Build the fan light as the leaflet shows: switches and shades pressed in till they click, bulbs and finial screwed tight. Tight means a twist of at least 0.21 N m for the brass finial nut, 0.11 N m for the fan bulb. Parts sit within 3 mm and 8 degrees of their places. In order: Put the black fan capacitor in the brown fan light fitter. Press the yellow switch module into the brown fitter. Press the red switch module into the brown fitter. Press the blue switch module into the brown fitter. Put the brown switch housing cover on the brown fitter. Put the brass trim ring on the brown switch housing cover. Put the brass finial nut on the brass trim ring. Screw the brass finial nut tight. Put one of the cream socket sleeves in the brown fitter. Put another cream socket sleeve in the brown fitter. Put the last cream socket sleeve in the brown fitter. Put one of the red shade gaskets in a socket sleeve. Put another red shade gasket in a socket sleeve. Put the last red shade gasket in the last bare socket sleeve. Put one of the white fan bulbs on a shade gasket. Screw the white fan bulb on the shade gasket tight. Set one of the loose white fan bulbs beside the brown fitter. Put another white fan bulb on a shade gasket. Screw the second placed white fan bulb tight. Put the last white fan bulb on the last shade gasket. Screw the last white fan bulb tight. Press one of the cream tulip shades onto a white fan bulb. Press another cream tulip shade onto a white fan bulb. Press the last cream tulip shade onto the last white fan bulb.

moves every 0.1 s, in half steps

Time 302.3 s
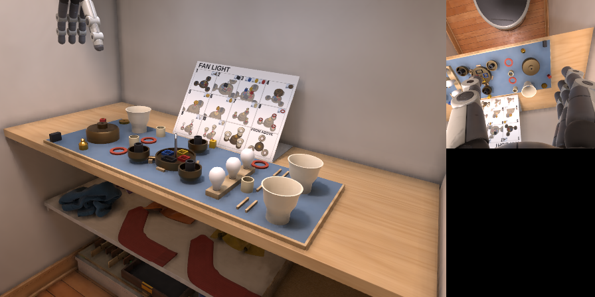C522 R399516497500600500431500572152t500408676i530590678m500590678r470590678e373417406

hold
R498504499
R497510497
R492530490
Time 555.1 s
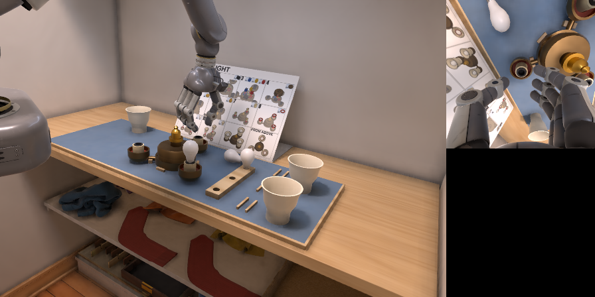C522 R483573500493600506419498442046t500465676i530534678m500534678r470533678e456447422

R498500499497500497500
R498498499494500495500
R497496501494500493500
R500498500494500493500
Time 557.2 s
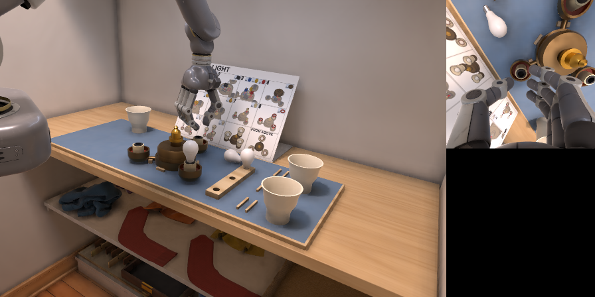C522 R483573500500600500411500455024t500475674i530524678m500522677r470524678e451446426

R500500500500580500500t500499501
R501500498500600500500
R502500496500606500500i500501500r500501500
R501500498500606500500
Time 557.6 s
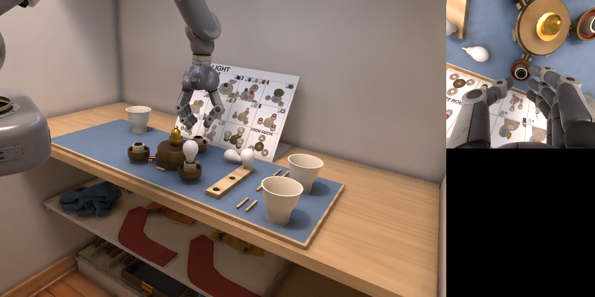C522 R483573500500600500404500529027t500474676i530524678m500524678r470524678e447445429

R501498498500606500500
R499500497500606500500e465494524
R497500497500608500500
R496500498498612499500
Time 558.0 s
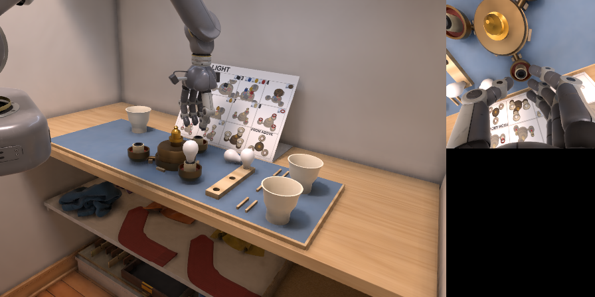C522 R483573499500600500458500591027t500474676i530524678m500524678r470525678e439443434

R498500499498612499500
R497500501500612500500
R497500501500612500500
R498500499500612500500
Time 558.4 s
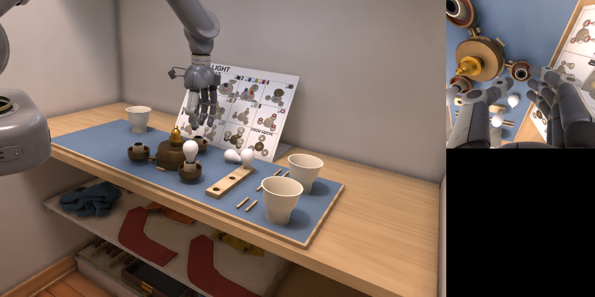C522 R482573500500600500533500595027t500474676i530525678m500524678r470525678e432444439

R497500501500612500500
R497500501500612500500
R499500502500612500500e461512528
R499500502500612500500
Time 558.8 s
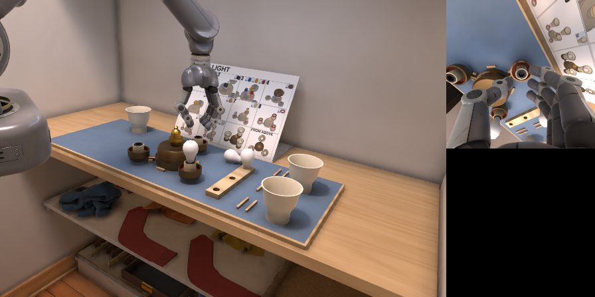C522 R482573500500600500597500525027t500474676i530525678m500524678r470525678e424446444

R498500504500612500500
R501502503500610500500
R501500503500610500500
R501500503498612499500
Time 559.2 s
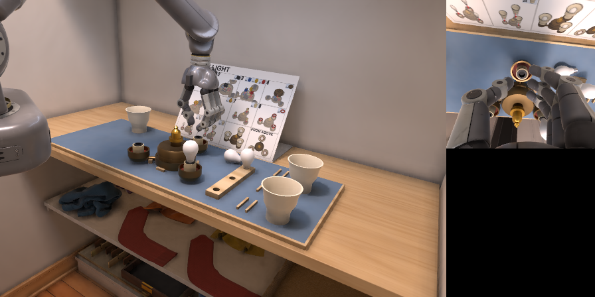C522 R482573500499600500587501451027t500474676i530525678m500524678r470525678e417449450

R502500501498612499500
R502502501500612500500
R503502499501612498500
R503500499500612500500e460538530
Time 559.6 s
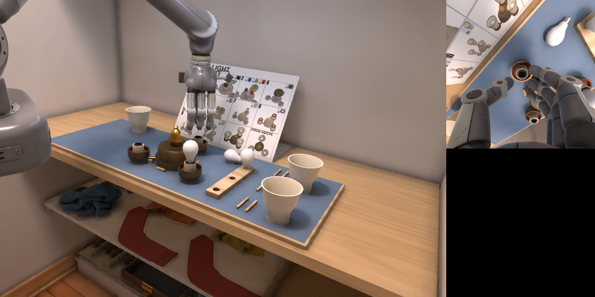C522 R482573501500600500508500400027t500474676i530525678m500524678r470525678e409455456

R503500499500612500500
R503502499498610499500
R503502499500578500500
R502500501500530500500
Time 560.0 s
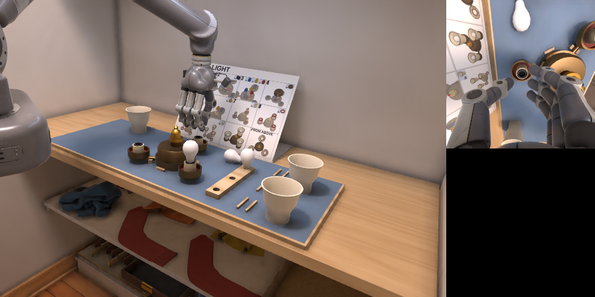C522 R483573501500600500443500418027t500474676i530525678m500524678r470525678e402464462

hold
hold
Rt500497500i500502500m500502500r500502500
R498500499500494500500t500490500i500510500m500510500r500509500
R499500497500480500500i500509500
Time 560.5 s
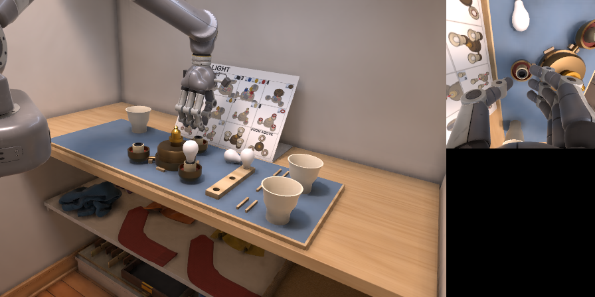C522 R483573501500600500445500417033t500471676i530527678m500527678r470527678e402464462

R499500497500462500500
R499500497500432500500
R499500497500406500500
R499500497500396500500
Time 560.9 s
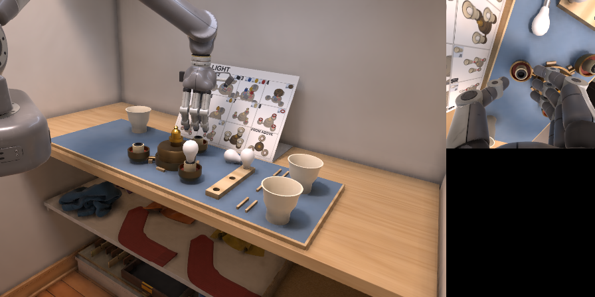C522 R482573500500600500492500400047t500464676i530534678m500534678r470534678e406458458

R500498500500396500500
R500498500500396500500
R500498500500394500500
R500500500500394500500
